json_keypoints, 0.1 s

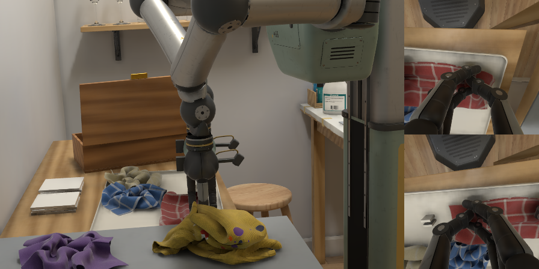R 354 -13 33, 2 2 -100, 17 99 2, 0, tips 0 -4 143, 23 -8 143, 0 12 149, -23 -8 143. L 383 140 32, -1 -2 -100, 18 98 -2, 0, tips 0 -2 142, 23 8 143, 0 -18 147, -23 2 143. Base. Camera 666 1471 511, -21 -95 -22, -97 22 -5
{"right": {"points": [352.3, -14.7, 152.5, 352.6, -22.4, 32.3, 356.0, -2.7, 32.7], "thumb": [0.0, -4.1, 143.2], "index": [23.0, -7.6, 142.7], "middle": [0.0, 12.1, 148.7], "ring": [-23.0, -7.9, 142.7]}, "left": {"points": [384.5, 142.2, 152.4, 384.9, 150.0, 32.2, 381.4, 130.3, 32.6], "thumb": [0.0, -1.7, 141.9], "index": [23.0, 7.9, 143.0], "middle": [0.0, -18.5, 146.9], "ring": [-23.0, 2.4, 142.9]}, "base": [0.0, 0.0, 0.000]}

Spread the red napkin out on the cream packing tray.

{"right": {"points": [351.7, -14.4, 149.8, 352.1, -22.0, 29.7, 355.5, -2.3, 30.1], "thumb": [0.0, 7.1, 136.8], "index": [23.0, -7.9, 142.5], "middle": [0.0, -3.7, 143.1], "ring": [-23.0, -7.8, 142.5]}, "left": {"points": [383.2, 141.9, 149.6, 383.8, 149.7, 29.5, 380.3, 130.0, 29.8], "thumb": [0.0, -9.1, 137.1], "index": [23.0, 8.2, 142.9], "middle": [0.0, -8.6, 144.3], "ring": [-23.0, 1.9, 143.2]}}
